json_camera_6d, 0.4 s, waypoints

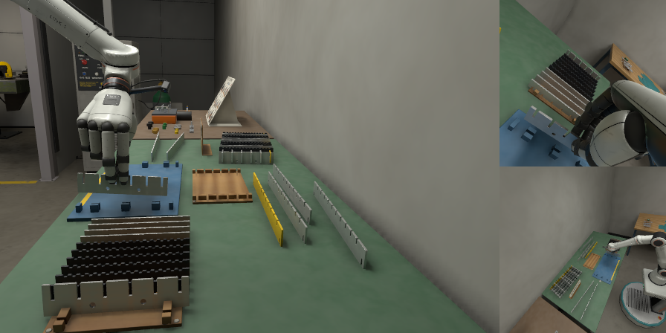R -295 19 838, -7 98 18, 15 19 -97, 0, tips 22 57 176, 33 77 178, 9 77 177, -14 60 79, -31 59 72. Base. Camera 344, 2 -96 -26
{"arm": {"position": [-0.295, 0.019, 0.838], "rotation": [0.986, 0.040, 0.163, 0.153, 0.189, -0.970], "gripper": 0.000, "thumb": [0.022, 0.057, 0.176], "index": [0.033, 0.077, 0.178], "middle": [0.009, 0.077, 0.177], "ring": [-0.014, 0.060, 0.079], "little": [-0.031, 0.059, 0.072]}, "base": [0.000, 0.000, 0.000]}

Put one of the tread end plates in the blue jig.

{"arm": {"position": [-0.296, 0.022, 0.844], "rotation": [0.985, 0.045, 0.166, 0.154, 0.200, -0.968], "gripper": 0.000, "thumb": [0.023, 0.071, 0.171], "index": [0.032, 0.069, 0.175], "middle": [0.008, 0.070, 0.174], "ring": [-0.014, 0.061, 0.079], "little": [-0.030, 0.059, 0.073]}, "base": [0.000, 0.000, 0.000]}
